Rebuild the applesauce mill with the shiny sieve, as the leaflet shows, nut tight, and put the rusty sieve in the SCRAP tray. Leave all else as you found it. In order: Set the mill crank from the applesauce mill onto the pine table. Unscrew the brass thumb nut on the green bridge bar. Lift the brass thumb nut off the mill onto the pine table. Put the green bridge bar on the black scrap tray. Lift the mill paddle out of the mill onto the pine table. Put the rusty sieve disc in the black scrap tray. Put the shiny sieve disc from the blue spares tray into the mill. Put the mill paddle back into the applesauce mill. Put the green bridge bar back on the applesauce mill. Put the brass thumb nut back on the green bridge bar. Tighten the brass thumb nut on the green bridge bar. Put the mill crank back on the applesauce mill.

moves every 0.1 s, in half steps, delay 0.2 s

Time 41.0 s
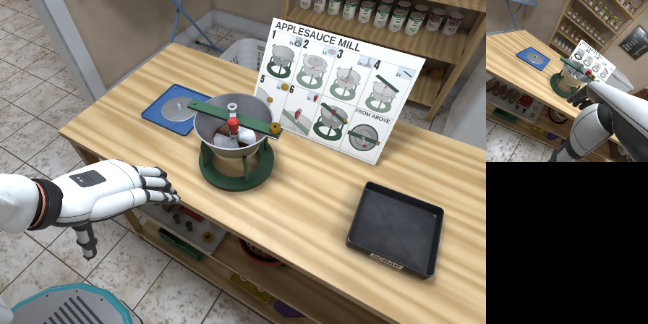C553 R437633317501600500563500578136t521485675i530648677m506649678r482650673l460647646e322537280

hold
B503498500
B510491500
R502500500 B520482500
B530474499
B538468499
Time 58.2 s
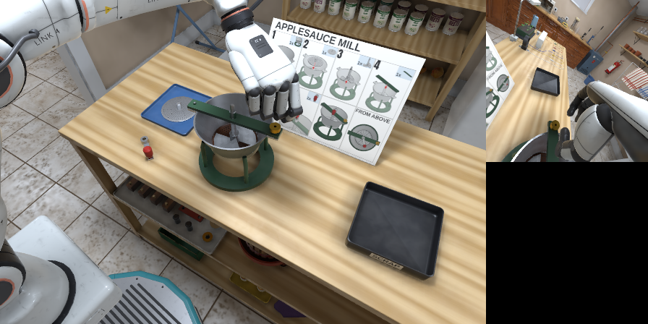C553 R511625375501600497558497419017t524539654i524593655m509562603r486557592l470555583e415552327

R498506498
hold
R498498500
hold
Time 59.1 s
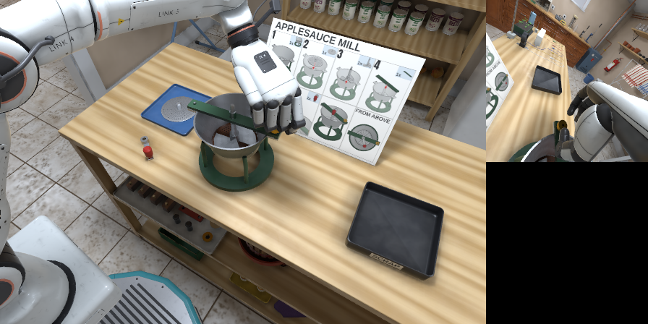C553 R512632375502600497557496418019t524538654i524596657m509562606r486557594l470556585e417553328

R498508500
R498508498500500498500
R498508498
R498510500
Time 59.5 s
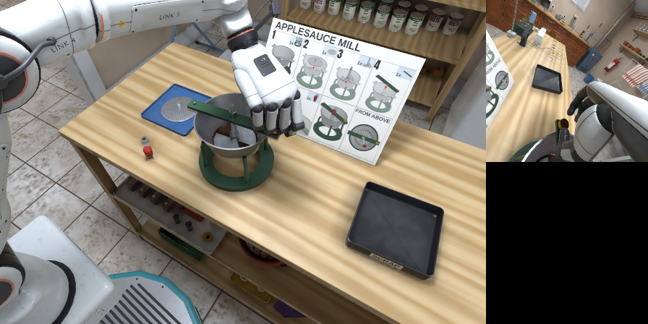C553 R512633375502600497557496418019t524538654i524596657m509562606r486557594l470556585e417553328

R500510500
R500510498
R498508498
R498508498
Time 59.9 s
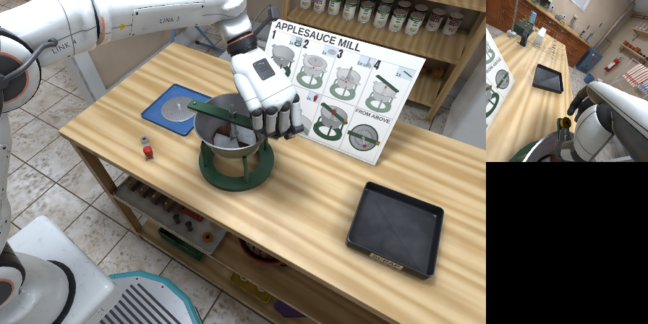C553 R512636375503600497557496418019t524538654i524596657m509562606r486557594l470556585e417554329

R498510498
R498510498
R498498498
hold
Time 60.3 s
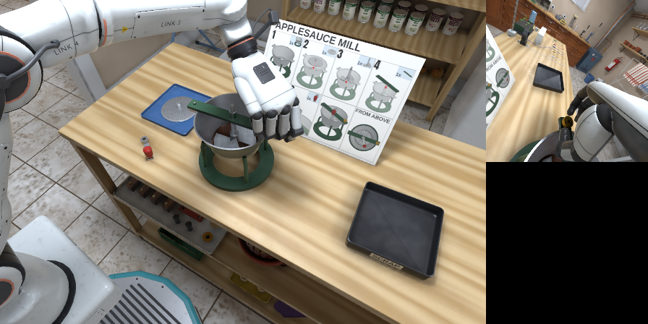C553 R512638375503600497557496418019t524538654i524596657m509562606r486557594l470556585e417554329

Rt500499501
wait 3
R498498498500496500500t500503500i500497500
R498498498500492500500t500509500i501491500
R500498498500490500500t500511500i501488500
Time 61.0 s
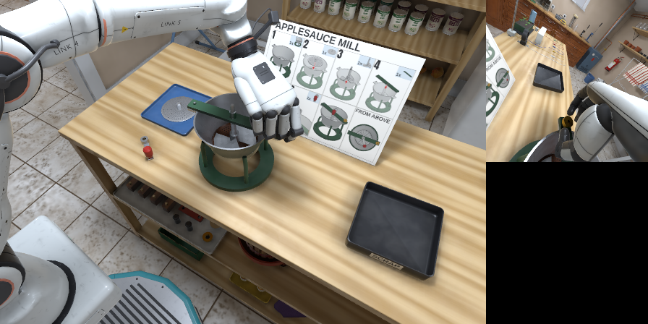C553 R512638375503600497557496418019t524538654i524596657m509562606r486557594l470556585e417554329

R500498498500490500500t500502500i500500499
R499498496500490500500t500499499i500499498m500500498r500500499l501500499
R499498496500486500500t501505496i501493495m500499495r500500496l501500496
R500498498500480500500t501511495i502488495
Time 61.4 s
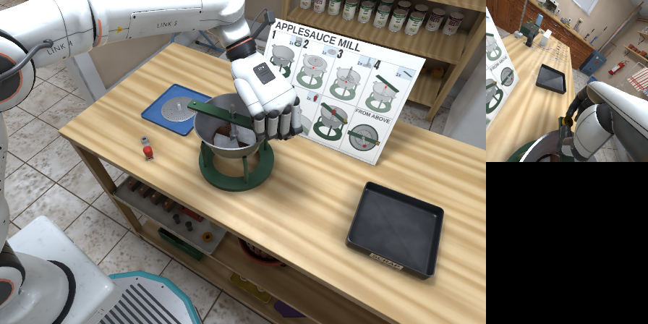C553 R512638375502600497562496422009t524545655i525588657m509562606r486557594l470556585e416552327

R500496498500472500500m500500495r500500496l501501496
R501496496500452498500t501512496i502488496m500500495r500500496l501501496
R501494496502434498500r500500496
R501494496502424500500t502513496m500500496r500501496l500501497
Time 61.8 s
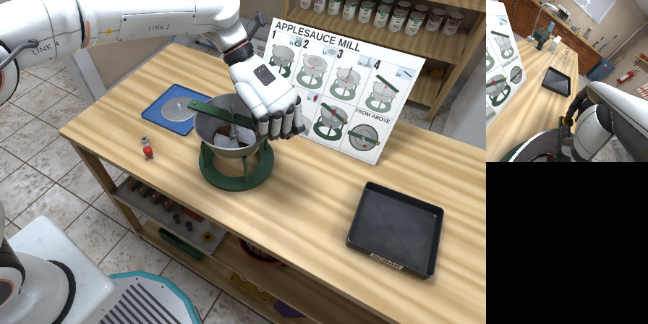C553 R512638375502600497573496432007t525546653i525586655m509561600r486557590l470556580e413550324

R501496496502422500500m500500496r499501496l500501497
R501496496502426498500
R500498498502432498500m500501496r499501496l500501497
R500498498502440500500
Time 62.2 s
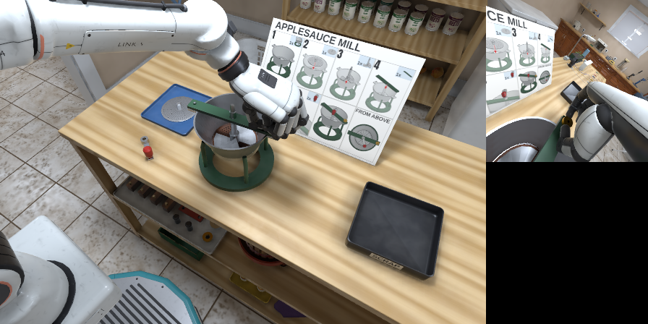C553 R513638375503600498598496480007t525545654i525586656m509561594r486558584l470557576e404543312

R500498498504452501500
R500498498504460501500m500502498r500502498l500501499
R500498498502462500500
R500498498502462500500
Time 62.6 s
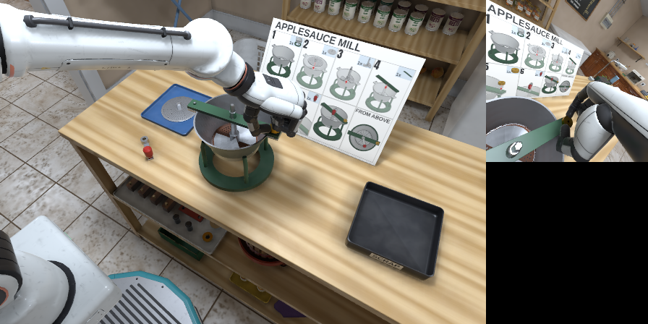C553 R513638375504600500597497525007t525546654i525586656m509562591r486558581l469558573e401540305

R500498498504464501500
R500498498502464500500
R500498498502464500500
R500498498502462502500
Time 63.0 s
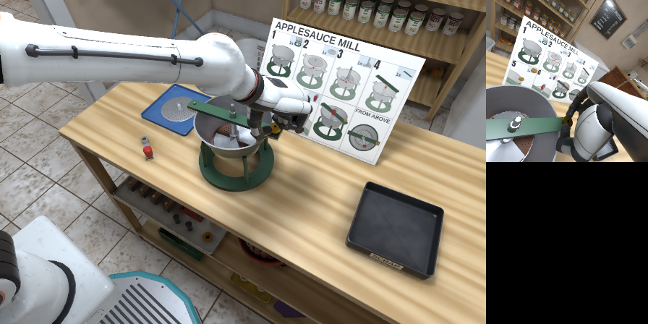C553 R513638375504600501586496551008t525546654i525586656m509564589r486560579l469559572e402540303

R500498498502458502500
R500500500504458503500
R500498500504456503500
R500498500502446502500
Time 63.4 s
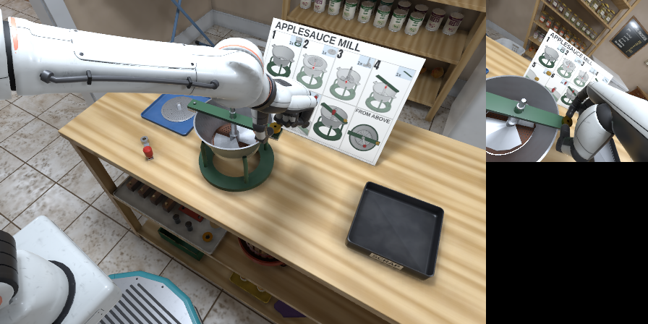C553 R514638375503600501567497574008t526546654i525586656m509564589r486560579l469559572e405541303

R500500500502438502500
R500498500502432502500
R500498500501426504500
R500500500501424504500
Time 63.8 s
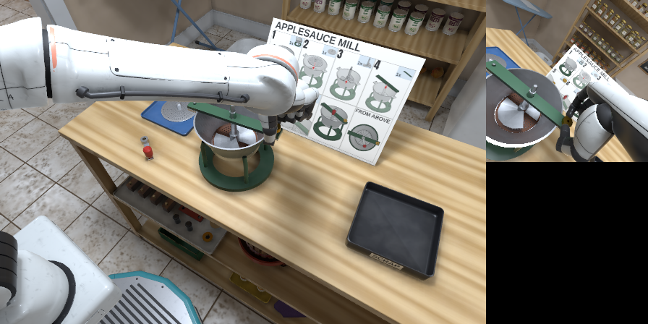C553 R514638375503600502533497594008t526546654i525586656m509564589r486560579l469559572e414544304

R498500502501424504500t499512494i502488494r500501500
R498498502501422504500
R498498502499422506500
R498500500499426506500
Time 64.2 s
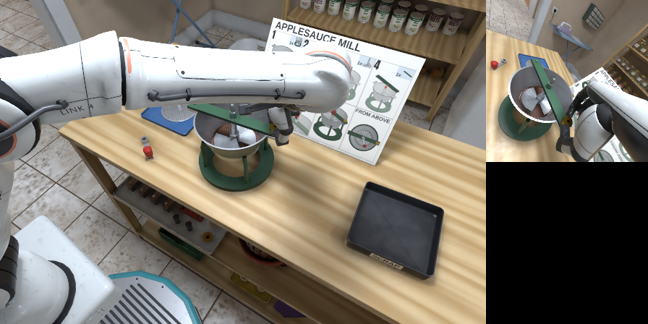C553 R514638376501600504477497597008t525546654i525586656m509564589r486560579l469559572e430554309

R498498500497432504500
R498498502497446504500
R498498502497474504500
R498498500497492504500
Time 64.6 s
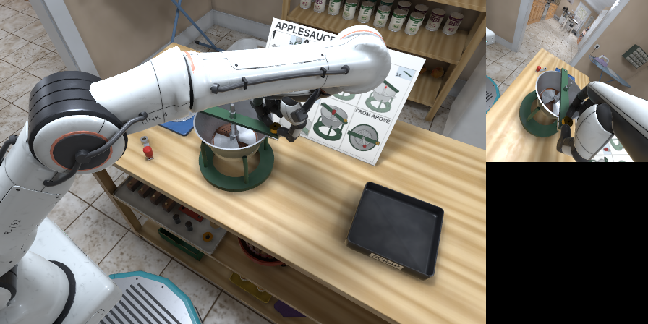C553 R513638376499600504428497570008t524546654i525586656m509564589r486561580l469559572e445570317

R498498500
hold
R498498500500502502500t500507498i501492497
R498498500500506502500t500501500i500498500
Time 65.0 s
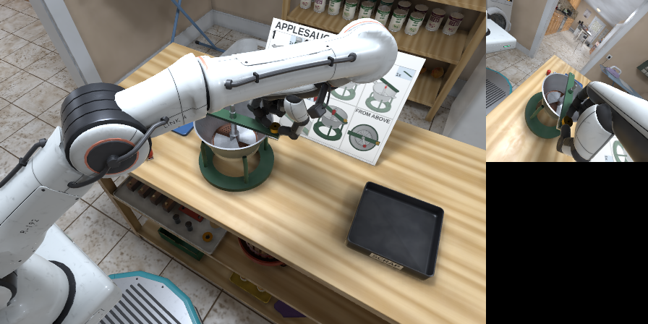C553 R513638376498600503420496560008t524546654i525586656m509564589r486561580l469559572e449575319

R498498500500508500500t500499500i500501500
R498498500500510500500t500499500i500501500
R498496498500522500500t500498499i500502499
R498496498500544500500t500498499i500502499
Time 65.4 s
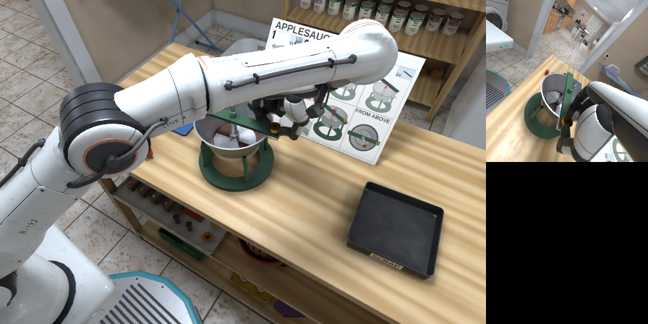C553 R513638376497600503423496563010t524545654i525587656m509564589r486561580l469559572e448574319

R498494498500562500500t500497500i499503500
R498494498502572498500t500498500
R499494496503578496500m500499502r500499501l500499501
R497494495503580496500i500501500m500499507r500499502l501497504
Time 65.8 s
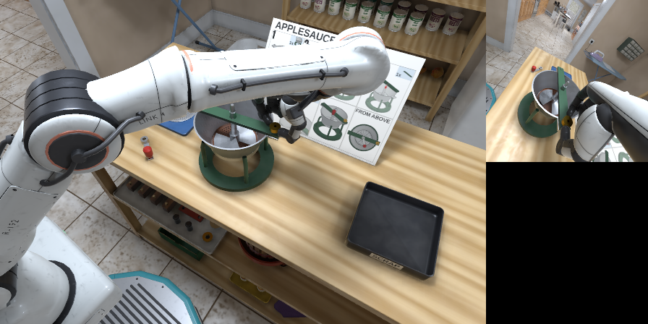C553 R513638376497600502445497583014t524542654i525590655m509564589r486561580l469559572e442565314

R496496497503586496500t500500501m500497510r500497509l502496505
R496496497501584496500m500498510r500498506l501498507
R496496497501576494500m500500508r500499504
R496496497501568494500m499501505r500500503l501499504
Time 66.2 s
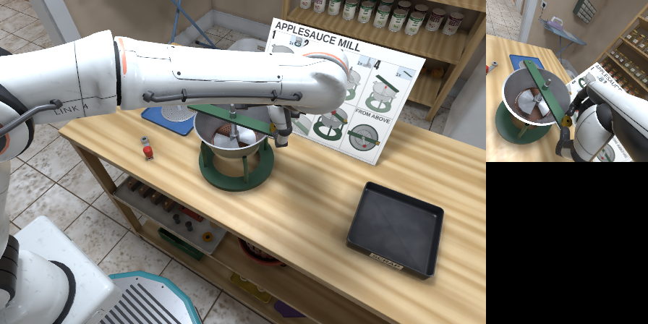C553 R514638376498600503503497600015t524541654i525592656m509562596r486559583l469556576e425550307

R494496497501558494500m499501503l500500502
R494496499501550496500m500500502r500500503l500500503
R496496499498544498500r500500503l500500502
R498496500498542498500r500500503l501500502
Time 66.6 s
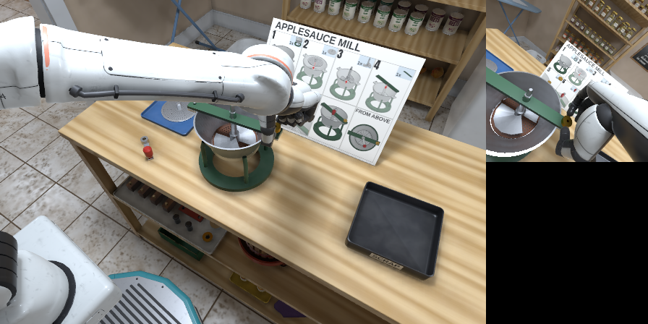C553 R514637375501600503552497585015t524541655i525592656m509562604r486557589l470555582e410543303

R498496500499540496500r500500503
R496498499498538498500
R496498499498534498500
R496498499498534498500
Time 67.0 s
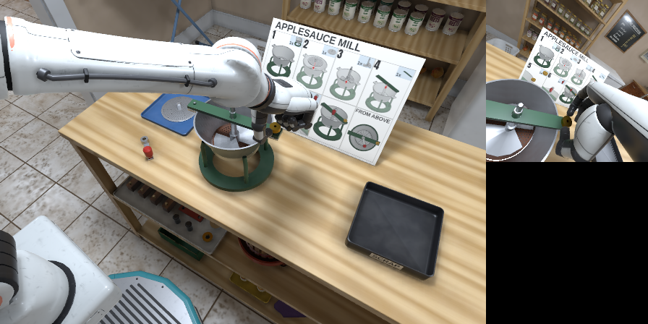C553 R514637375502600503577497563015t524541655i525592656m509562605r486557593l470555584e403541303

R496498499498538498500
R498498500498540498500
R498498500498542500500
R498498500498542500500
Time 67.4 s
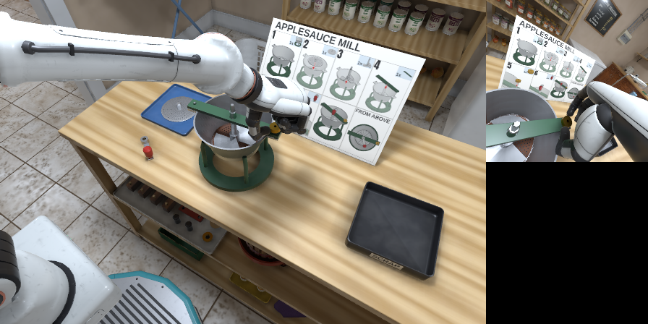C553 R513637375503600502592496540015t524541655i525592656m509562605r486557594l470555584e400540303

R498498500498544500500
R498498500496560499500
R498498500496578499500
R498498500496588497500
